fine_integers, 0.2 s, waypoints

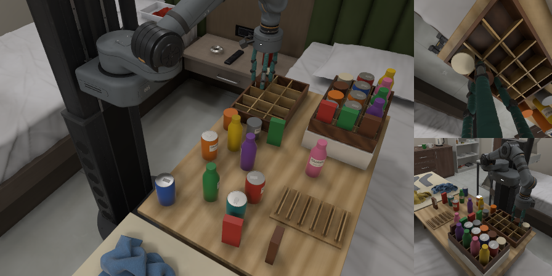R 342 411 868, 0 0 -100, 100 -6 0, 58. Base. Camera 719 -603 1562, -38 62 -69, 85 53 0
34158,41128,86780,22889,21480,-59,5756,0,0,0

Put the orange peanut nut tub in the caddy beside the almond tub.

34178,40906,89180,22888,21486,-89,6059,-1,-13,2
